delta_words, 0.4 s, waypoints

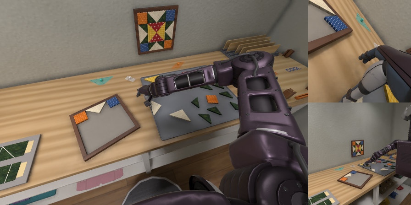R -52 489 402, -6 100 6, -69 -9 72, 81, tips 13 -8 104, 20 87 105, 5 87 105, -8 34 55, -18 33 50. Base. Head -17 52. Camera 518, 0 78 62, 100 0 0

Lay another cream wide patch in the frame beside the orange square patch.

R right 13 down 2 away 3 tipaway 0t500500500i500500500m500500500r500500500l500500500 B500501500
